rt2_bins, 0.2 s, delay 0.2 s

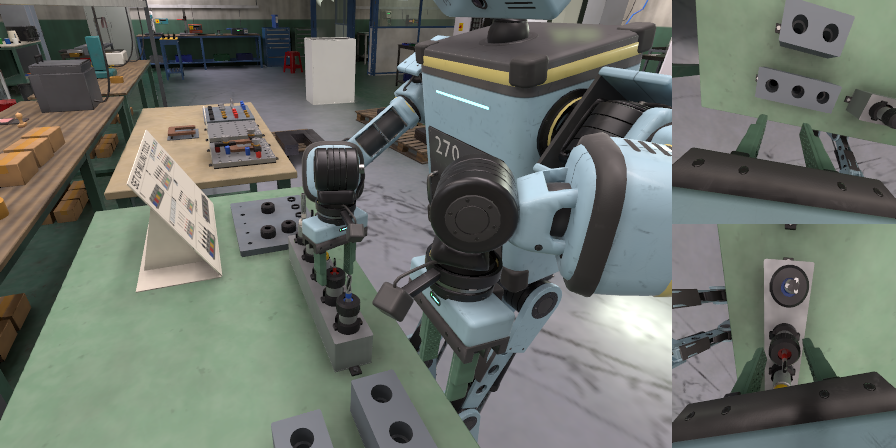R 397 81 975, 0 0 -100, 96 28 0, 51. L 378 401 1058, 0 0 -100, -1 -100 0, 46. Base. Camera 592 655 1413, -28 -83 -48, -95 32 1

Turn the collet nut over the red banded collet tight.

0 129 128 128 130 129 179 137 128 128 128 128 128 128 148 128 128 128
